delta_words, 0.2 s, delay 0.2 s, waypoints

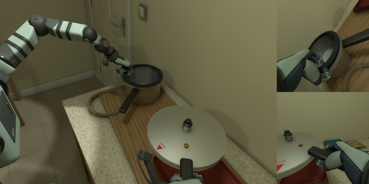R 116 471 254, 11 70 71, 99 -4 -12, 6, tips 13 29 104, 18 55 105, 4 40 102, -10 47 103. L -68 567 852, 2 100 -4, -97 1 -23, 5, tips 14 -26 91, 16 -49 91, 6 -38 52, -8 -36 47. Base. Camera 712, 0 62 79, 100 0 0

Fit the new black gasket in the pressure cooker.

R up 2 tipaway 1 close 6t501515495i500486496m500498498r500500500 L down 3 away 2 tipaway 0 close 5t501495498i501505497m500501501r500501501 B500500500
